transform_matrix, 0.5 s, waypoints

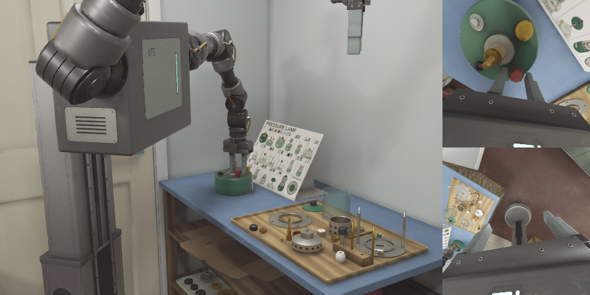R 555 -103 608, 0 0 -100, 0 -100 0, 110. L 106 767 101, 0 -1 -100, 97 -23 0, 37. Base. Camera 580 -1041 639, -28 93 -23, 96 28 -2
right matrix: 1.000 0.000 0.000 0.555 0.000 -1.000 0.000 -0.103 0.000 0.000 -1.000 0.608; gripper: 0.110
left matrix: 0.233 0.972 0.001 0.106 0.972 -0.233 -0.007 0.767 -0.007 0.003 -1.000 0.101; gripper: 0.037
base: 0.000 0.000 0.000

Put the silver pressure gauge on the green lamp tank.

right matrix: 1.000 0.000 -0.001 0.555 0.000 -1.000 0.000 -0.103 -0.001 0.000 -1.000 0.607
left matrix: 0.239 0.971 0.001 0.107 0.971 -0.239 -0.008 0.765 -0.008 0.003 -1.000 0.129
